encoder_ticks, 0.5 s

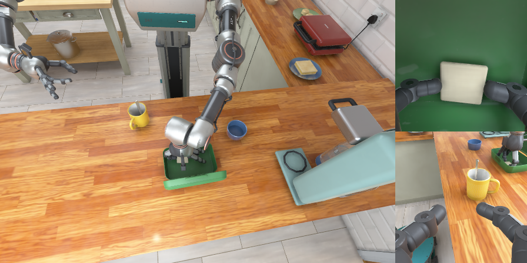R joints 53 90 -80 100 -15 69 154, 435 -373 207, 8 95 -31, 100 -6 7, 34, tips 0 -26 145, 23 103 129, 0 25 147, -23 103 129. L joints 75 2 -79 29 -108 83 -61, 709 74 10, 0 3 -100, 4 -100 -3, 42, tips 0 33 130, 23 -90 140, 0 -27 130, -23 -90 139. Torso joints 798. Base. Camera 1001 94 742, -50 6 -86, 3 100 5
2654,3075,1135,3183,1879,2830,3797,34,0,-26,145,23,103,129,0,25,147,-23,103,129,2906,2073,1153,2381,818,2995,1358,42,0,33,130,23,-90,140,0,-27,130,-23,-90,139,798,0,0,2048

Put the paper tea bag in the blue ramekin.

2654,3075,1135,3183,1879,2830,3797,34,0,-27,145,23,103,128,0,26,147,-23,104,128,2926,2089,1156,2418,827,3021,1376,26,0,29,128,23,-93,137,0,-23,131,-23,-93,137,798,0,0,2048
